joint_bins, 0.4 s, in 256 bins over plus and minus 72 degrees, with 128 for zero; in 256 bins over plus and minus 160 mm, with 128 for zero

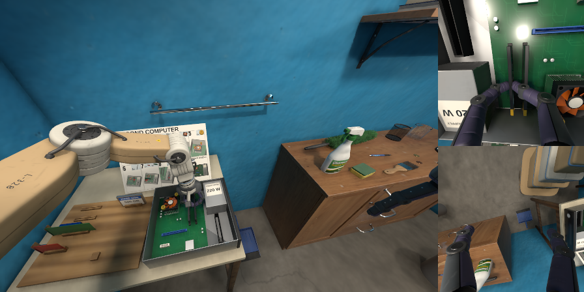R joints 158 50 -133 122 -81 39 59, 300 -365 1109, 0 0 -100, 0 100 0, 126, tips 0 -74 146, 0 74 147. L joints 89 13 -113 76 -63 4 82, 438 152 823, 2 -7 -100, -30 95 -7, 0, tips 0 8 145, 0 -8 146. Torso joints 512. Base. Camera 107 8 1395, 79 9 -61, 11 -99 0

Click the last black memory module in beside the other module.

128 128 128 128 128 128 128 255 128 128 128 128 128 128 128 128 128 128 128 128 128 14 128 150 138 128 98 146 128 128 128 128
